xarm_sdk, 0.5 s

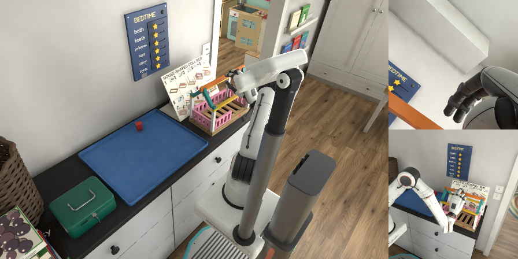R 481 -448 295, 100 -9 0, 0 1 100, 31, tips 21 40 177, 34 92 178, 9 93 178, -14 57 94, -30 55 84. Base. Camera -237 675 1086, 49 -57 -67, -75 -66 2
arm.set_servo_cartesian([481.4, -447.9, 295.1, 89.8, 0.8, 84.8])
arm.set_gripper_position(192)
arm.move_thumb(20.8, 40.5, 176.7)
arm.move_index(33.8, 92.5, 177.9)
arm.move_middle(9.1, 92.5, 177.6)
arm.move_ring(-14.1, 56.8, 94.0)
arm.move_little(-30.4, 55.4, 84.5)
base.move(0.0, 0.0, 0.0)

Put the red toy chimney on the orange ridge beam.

arm.set_servo_cartesian([474.0, -392.5, 326.5, 89.3, 31.1, 85.0])
arm.set_gripper_position(252)
arm.move_thumb(20.8, 35.5, 176.7)
arm.move_index(33.8, 96.5, 177.9)
arm.move_middle(9.1, 97.6, 177.6)
arm.move_ring(-14.2, 56.8, 94.1)
arm.move_little(-29.5, 55.6, 84.0)
